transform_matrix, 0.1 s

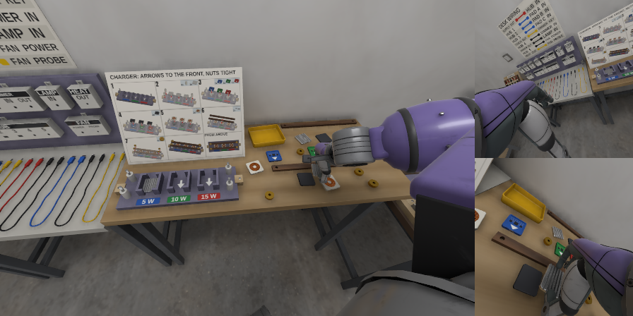R 304 -441 51, -13 -9 -99, 76 -65 -4, 28, tips 16 18 107, 16 77 108, 6 45 64, -10 43 58. L 240 360 377, 0 0 -100, -100 0 0, 96, tips 15 12 123, 21 -106 124, 4 -106 125, -13 -107 122. Base. Head -32 49. Camera 148 -41 503, 56 -35 -75, -53 -85 0
right matrix: 0.636 0.760 -0.134 0.304 0.755 -0.649 -0.091 -0.441 -0.156 -0.044 -0.987 0.051; gripper: 0.028; thumb: 0.016 0.018 0.107; index: 0.016 0.077 0.108; middle: 0.006 0.045 0.064; ring: -0.010 0.043 0.058
left matrix: 0.000 -1.000 0.001 0.240 -1.000 0.000 0.001 0.360 -0.001 -0.001 -1.000 0.377; gripper: 0.096; thumb: 0.015 0.012 0.123; index: 0.021 -0.106 0.124; middle: 0.004 -0.106 0.125; ring: -0.013 -0.107 0.122
base: 0.000 0.000 0.000
head: -0.554 0.850

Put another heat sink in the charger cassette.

right matrix: 0.606 0.781 -0.150 0.323 0.778 -0.622 -0.095 -0.394 -0.167 -0.059 -0.984 0.056; gripper: 0.013; thumb: 0.017 0.030 0.103; index: 0.018 0.064 0.104; ring: -0.010 0.043 0.056
left matrix: 0.000 -1.000 0.001 0.240 -1.000 0.000 0.000 0.360 0.000 -0.001 -1.000 0.377
head: -0.552 0.848
